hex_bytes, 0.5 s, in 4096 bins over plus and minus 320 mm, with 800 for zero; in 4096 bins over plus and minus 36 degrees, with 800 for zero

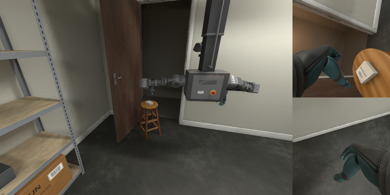R 979 733 1552, -62 76 -20, 72 65 25, 62, tips 15 8 124, 21 85 126, 4 85 125, -12 86 122. L 65 672 1740, -33 80 50, -76 9 -65, 89, tips 15 5 125, 21 -99 125, 4 -99 126, -12 -100 122. Base. Camera 1397, 0 38 92, 100 1 0

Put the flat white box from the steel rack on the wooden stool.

8008008008008008005878008008008008008008008008008008008007D88037838008008000EF800800800800800800800800800800800800800800800
